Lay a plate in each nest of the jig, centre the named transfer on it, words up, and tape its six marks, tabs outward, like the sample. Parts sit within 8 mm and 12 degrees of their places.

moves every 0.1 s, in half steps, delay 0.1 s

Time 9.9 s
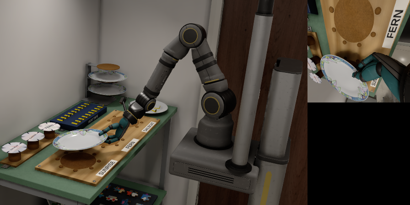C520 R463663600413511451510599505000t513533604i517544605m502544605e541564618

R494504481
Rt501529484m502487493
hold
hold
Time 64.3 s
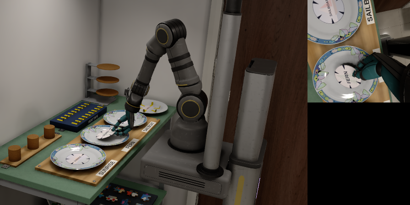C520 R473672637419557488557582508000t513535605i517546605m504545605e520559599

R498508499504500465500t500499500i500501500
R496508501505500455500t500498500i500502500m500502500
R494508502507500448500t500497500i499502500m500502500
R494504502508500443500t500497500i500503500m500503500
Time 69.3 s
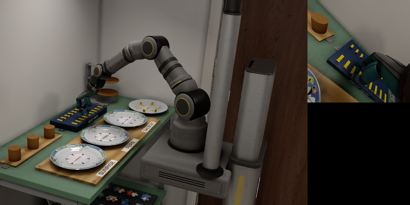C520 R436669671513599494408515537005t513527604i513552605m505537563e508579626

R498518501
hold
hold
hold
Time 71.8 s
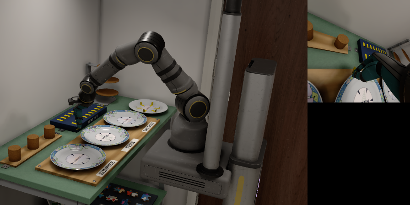C520 R437666626506599486457515589000t513534604i514543605m505537559e502569581

R507498327502592499500
R506500325502590499500
R506502325502588499500
R506502325502586499500
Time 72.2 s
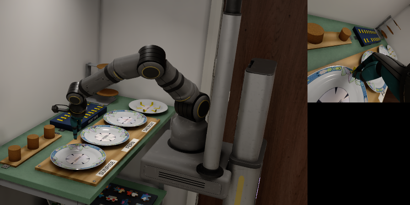C520 R438666601499599486502514599000t513534604i514543605m505537559e504576559

R508510337499576498500
R507524362499562498500
R503540397498544499500
R500548435
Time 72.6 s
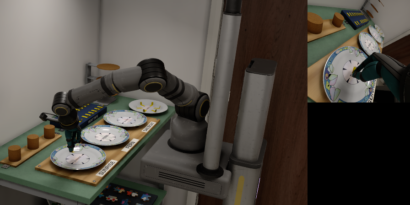C520 R439667577494599488539513591000t513534604i514543605m505537559e505584549

R498548465498514499500
R497540482
R498528492
R499516496
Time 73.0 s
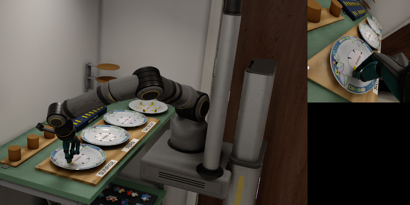C520 R439674570494599488547514587000t513534604i514543605m505537559e502590547

hold
hold
hold
Rt501504499i501497499m500500499
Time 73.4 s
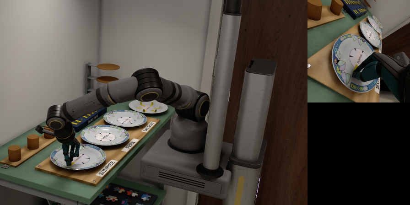C520 R439676570494599488547514587000t513533604i514543605m505537559e502591547

R501498502t500501500i500499500
Rt500499500i500501500m500500501
Rm500500501
Rt500498500i500502500
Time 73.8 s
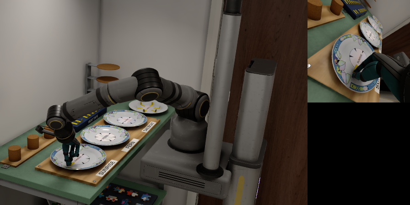C520 R439676570494599488547514587000t513532605i514543606m505537559e502591547

R499496502t500498500i499505501
R499488502t500496499i498511501
R499474504500498500500t500494499i498513499m500500501
R498454515500494500500t500496500i499508500m500500502
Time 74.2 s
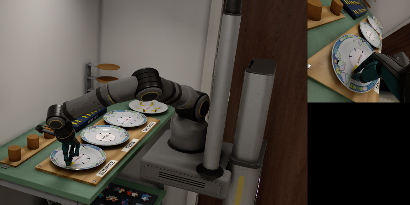C520 R438675570494599488547514587000t513529605i513546606m505537559e502591547

R495440533500486500500t500499500m500500502
R487448575500470500500
R478466615500452500500m500500501
R472484650500436500500
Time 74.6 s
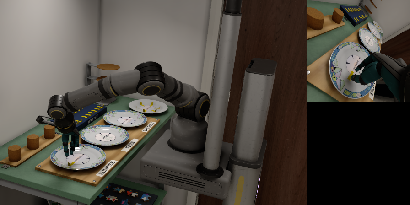C520 R437667576495599487540514591005t513526604i513552606m505537562e503587549

R470492667500428500500
R471496676501422502500
R471498678501420502500
R470498680501416502500
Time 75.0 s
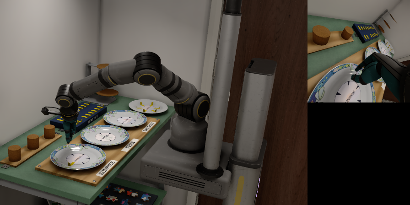C520 R433666600500599485505515599005t513527604i513552606m505537562e501581557

R469498678502416501500
R470496680502414501500
R469498678501414502500
R468496679501416502500
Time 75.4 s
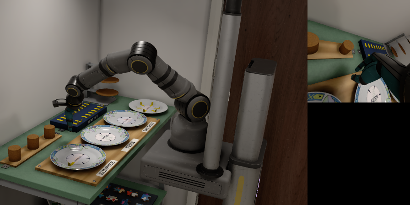C520 R428666625507599487463515592005t513527604i513552606m505537562e497577573

R468496681501416502500
R468494681501418504500
R468494681501420504500
R468494674499426504500
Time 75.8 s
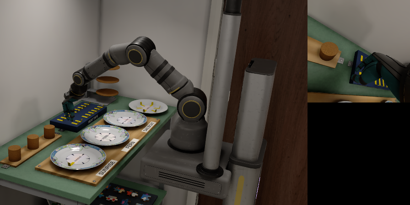C520 R423667651513599490428516567005t513527604i513552606m505537562e495577599

R473498662499432504500
R481512627497448505500
R489530589499466504500
R496540549499482504500
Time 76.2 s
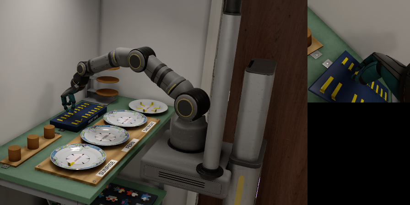C520 R419667674514599495409515540005t513527604i513552606m505537562e496590623

R499540523
R498528509
R499516502
hold
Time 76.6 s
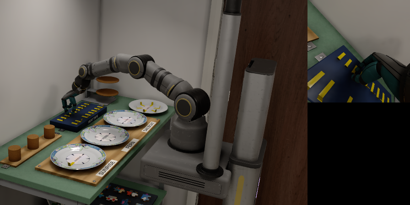C520 R418672679513599495407514535005t513527604i513552606m505537562e496599628

hold
hold
hold
Rt500504500i501494500
hold
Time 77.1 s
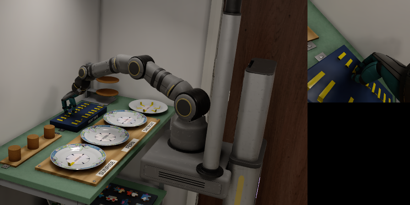C520 R418673678513599495407514535005t513527604i513552606m505537562e496599628

Rt500504500i501493499
Rt500504500i501493499
Rt500504500
Rt500504500
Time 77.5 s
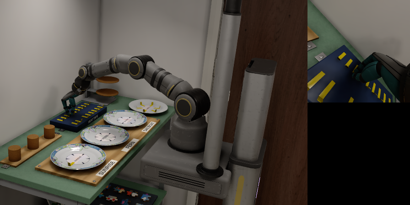C520 R418673678513599495407514535000t513531604i514544606m505537562e496599628

R501494502t500501499
R501482502t500503499i500497499m500500499
R504466493500496500500t500504499i500495499m500500497
R508448477500490500500
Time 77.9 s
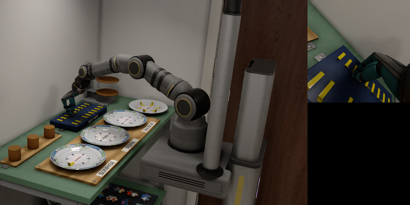C520 R418672679513599495407514535000t513532604i514543605m505537562e496599628

R519448444500474500500
R532462405500454500500
R547480369500436500500
R554494346499424498500
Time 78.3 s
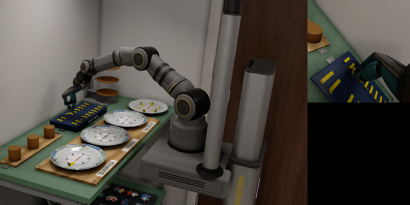C520 R421665670513599497403514522000t512532605i514541605m505537559e499590627

R557500335499418498500
R558502330499414498500
R560502330500412500500
R560502330498412501500
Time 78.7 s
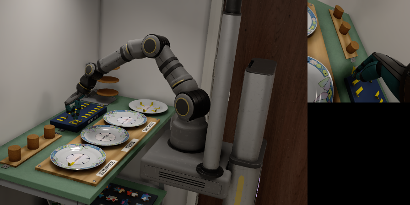C520 R429665647514599503403514481000t512532605i514541605m505537559e508577624

R562502329498412501500
R560504330498412499500
R560504330499414498500e515472473
R559504334499416498500t501505499i500499500m500500499e508476471
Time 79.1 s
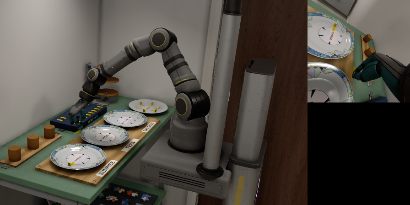C520 R439666622511599509421514441000t512532605i514541605m505537559e515571622

R554512352498426499500
R543530385498442499500
R530544424498462499500
R518550463i501496499
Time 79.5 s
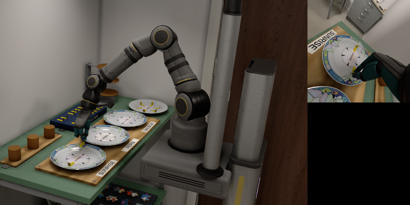C520 R446668600507599512447514416000t513533605i514543606m505537558e515568618

R511542488
R507534504500496500500
R505522509
hold
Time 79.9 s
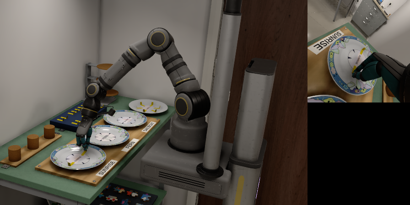C520 R448674598507599512453514413000t513533605i514543606m505537558e512571620

R502506506
hold
hold
hold
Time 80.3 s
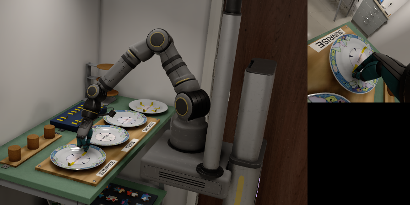C520 R449676598507599512453514413000t513533605i514543606m505537558e512572621

Rt501503499i500497499
R500498500t500501500i500499500
Rt500499500i500501500
Rt500499500
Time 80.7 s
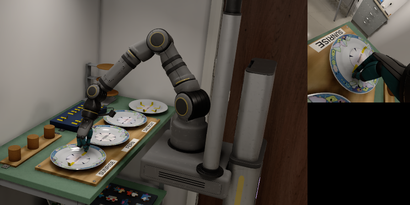C520 R449676598507599512453514413000t512532605i514543606m505537558e512572621

Rt500498499i500502500
R501496502t500498499i500503500
R501488502t500495500i499507500m500500501
R499474504500502500500i499508500m500500502
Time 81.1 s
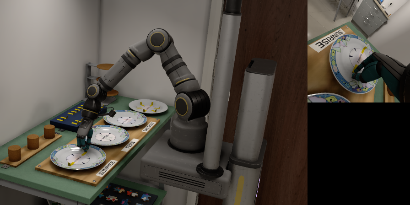C520 R449675598507599512453514413000t512530604i514545605m505537558e512572621

R496454514500508500500i499506500m500500503
R492440529500518500500t500499500i499503500m500500502
R483448570500540500500m500500502
R474466610500564500500
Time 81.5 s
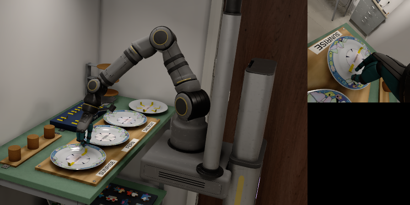C520 R448669601507599512449514415005t512527605i513552605m505537561e515569619

R468484645500586500500
R463494663500600500500
R463496672500606500500
R462496674501610502500
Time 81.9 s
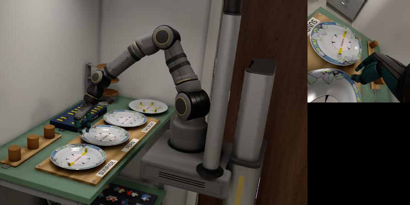C520 R443666621512599508419514444005t512527605i513552605m505537562e517568620

R463496676501610502500
R462498674502608501500
R464498667502602499500
R466502652502592499500
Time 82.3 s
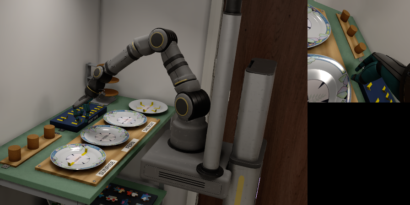C520 R437666646514599500401514496005t512527605i513552605m505537562e514570621

R474516616502570501500
R484534578502546501500
R492542542502526501500
R496542520
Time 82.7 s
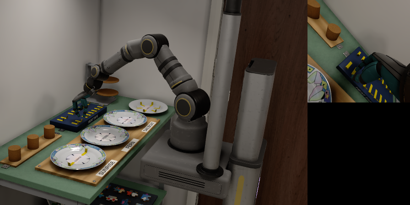C520 R433668663513599495406514531005t512527605i513552605m505537562e507576621

R498530507
hold
hold
hold
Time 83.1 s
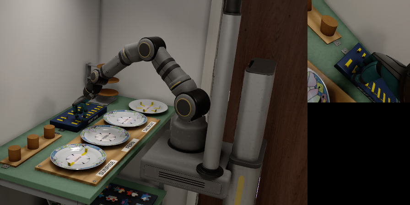C520 R433673665513599495407514535005t512527605i513552605m505537562e505579622

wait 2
Rt500506500i500495500
hold
Rt501506500i501494500
Rt500506500i501494500
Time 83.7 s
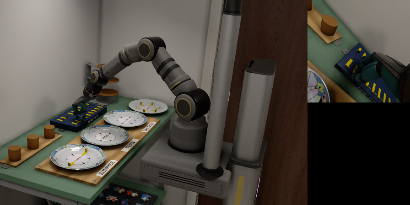C520 R433673665513599495407514535000t512531605i513548606m505537562e505579622

Rt500500499i501494500
Rt500504499
R501494502t500505498i500496498m500500498
R501484502t500507499m500500497
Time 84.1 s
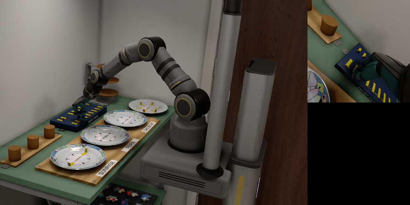C520 R433673665513599495407514535000t513533605i514544606m505537562e505579622

R500466494500504500500
R500448479500514500500t501505499m500500498
R498448451499536498500t501503499i501496499
R497462413499568498500
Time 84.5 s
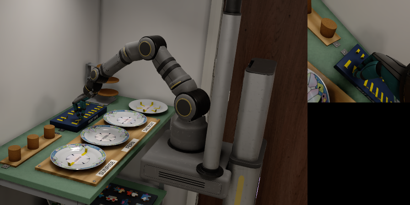C520 R433670664513599495408514537000t512536605i514545605m505537559e505577620

R496482387499594498500
R496494374500612500500
R496494374502622501500
R496494376504630501500e462538317
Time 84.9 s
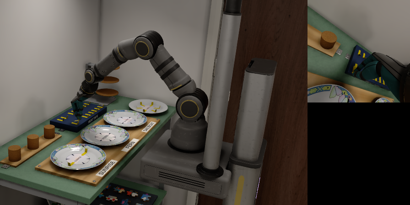C520 R433666650512599489429516569000t513535605i514545606m505537559e500572600

R496492376504636501500e468556336
R494494375506640500500e472568364
R496498374506642500500
R497500371504644499500
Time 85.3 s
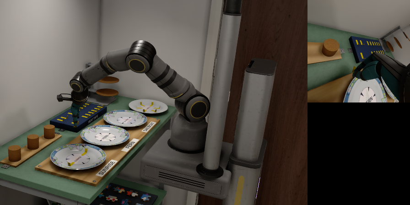C520 R432665631502599484487516598000t513535605i514545606m505537559e495578575

R499502369504644499500
R499504365501644498500
R498504359499642498500
R498504352499640496500
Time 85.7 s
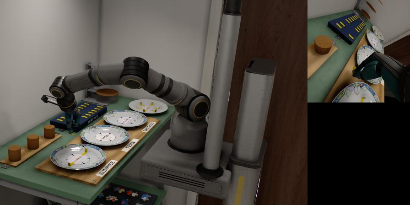C520 R431665612491599489557515581000t513535605i514545606m505537559e491589565

R497508351497634497500e474558504
R498520367497612497500e480554497
R497536392497584497500e481550499
R494546431497552497500
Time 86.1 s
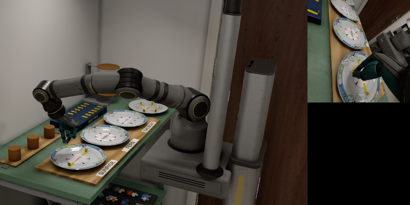C520 R431666590485599497595515526000t513535605i514545606m505537559e487598565

R491550463
R492542486
R492532494
R494520500
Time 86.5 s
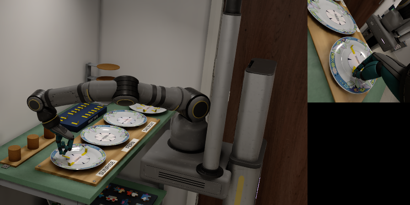C520 R430673582486599500599514504000t513535605i514545606m505537559e485604565

hold
hold
hold
hold
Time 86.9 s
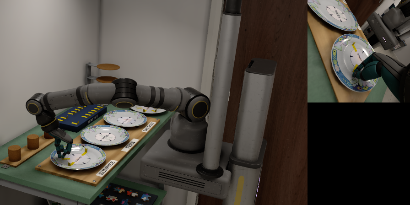C520 R429676581486599499599514503000t513535605i514545606m505537559e484606566

R501498502t501503499i500497499
Rt500501500i500499500
Rt500499500i500501500
Rt500499500i500501500
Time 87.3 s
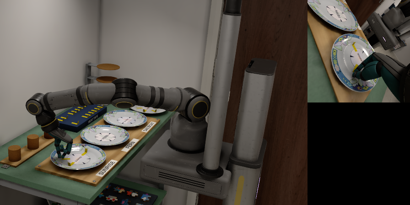C520 R429676581486599499599514503000t513534605i514545606m505537559e484606566

R501498502t500498500i500502500
R501496502t500498500i500503500
R501488502t500494500i499506500m500500501
R501476502m500500502
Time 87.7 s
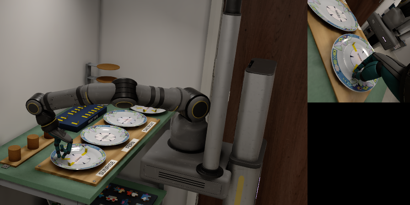C520 R429676581486599499599514503000t512532605i514547606m505537559e484606566

R499456511500496500500
R497440524500486500500m500500502
R492446563500458500500
R487464604500428500500m500500501
